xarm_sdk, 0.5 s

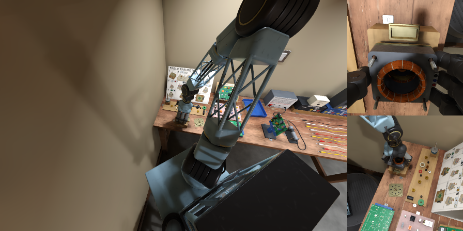R 461 -164 94, 7 9 -99, -76 65 1, 86, tips 0 -56 176, 30 45 178, 0 53 178, -30 45 178. Base. Camera 6 167 836, 53 -29 -80, -49 -87 0
arm.set_servo_cartesian([461.3, -164.4, 94.4, 179.6, 6.8, -130.8])
arm.set_gripper_position(478)
arm.move_thumb(0.0, -55.7, 175.7)
arm.move_index(30.3, 44.7, 177.9)
arm.move_middle(0.0, 53.3, 178.1)
arm.move_ring(-30.3, 44.6, 177.8)
base.move(0.0, 0.0, 0.0)

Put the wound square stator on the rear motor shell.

arm.set_servo_cartesian([461.2, -164.2, 91.0, 179.8, 6.7, -130.8])
arm.set_gripper_position(396)
arm.move_thumb(0.0, -31.9, 172.7)
arm.move_index(30.3, 31.3, 175.9)
arm.move_middle(0.0, 39.9, 177.5)
arm.move_ring(-30.3, 31.2, 175.9)
base.move(0.1, 0.0, 0.0)
